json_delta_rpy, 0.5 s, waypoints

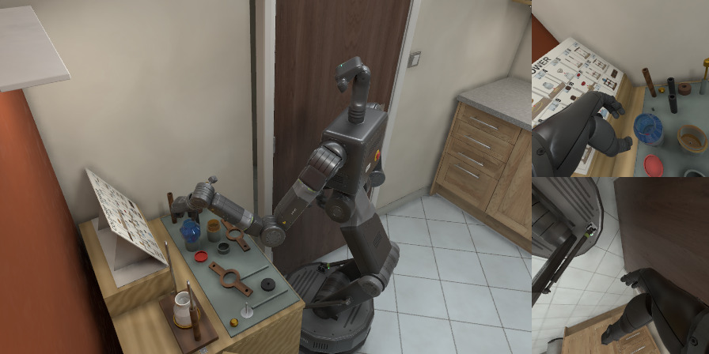R 91 -196 717, -81 -41 -42, 54 -26 -80, 96, tips 15 -12 123, 21 106 124, 4 106 125, -13 107 122, -28 104 102. L 455 492 1007, 11 -15 -98, -99 -14 -9, 44, tips 15 -17 124, 23 -76 125, 6 -76 125, -10 -41 66, -21 -40 59. Base. Camera -422 1314 2055, 42 -68 -59, -85 -53 0

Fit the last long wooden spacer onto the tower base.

{"right": {"position": {"x": 0.7, "y": -0.2, "z": -0.1}}, "left": {"position": {"x": 178.9, "y": -97.8, "z": -8.6}, "rotation": {"roll": 7.7, "pitch": 5.7, "yaw": -22.7}, "grip": 0.45, "thumb": {"thumb_x": 0.2, "thumb_y": -0.1, "thumb_z": 0.2}, "index": {"index_x": -0.1, "index_y": 0.5, "index_z": 0.3}, "middle": {"middle_x": -0.1, "middle_y": 0.6, "middle_z": -0.1}, "ring": {"ring_x": -0.1, "ring_y": -0.3, "ring_z": -0.6}, "little": {"little_x": 0.3, "little_y": 0.0, "little_z": 0.1}}}
